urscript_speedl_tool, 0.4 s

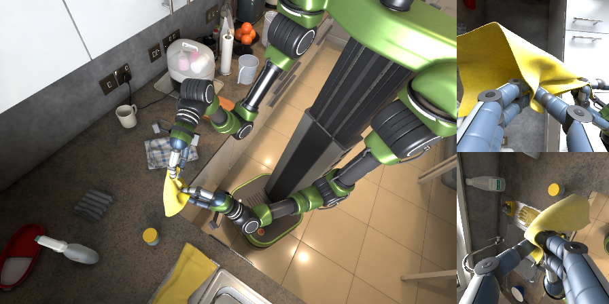R -103 589 298, -20 81 -55, 16 58 80, 0, tips 0 -4 145, 12 3 146, -12 4 147. L -74 685 284, -96 -12 26, 13 -99 -1, 0, tips 0 5 145, 12 -4 147, -12 -3 147. Base. Camera 1903, 7 84 54, 100 -9 0

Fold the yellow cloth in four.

speedl(in_tool([-0.025, 0.072, -0.002, 0.00, -0.12, -0.25]), a=5) # right
rq_move(255) # right
set_thumb([0.000, 0.000, 0.000]) # right
set_index([0.000, 0.000, 0.000]) # right
set_middle([0.000, 0.000, 0.000]) # right
speedl(in_tool([-0.028, -0.012, -0.043, 0.40, -0.30, 0.20]), a=5) # left
rq_move(255) # left
set_thumb([0.000, 0.000, 0.000]) # left
set_index([0.000, 0.000, 0.000]) # left
set_middle([0.000, 0.000, 0.000]) # left
set_base([0.000, 0.000, 0.000])
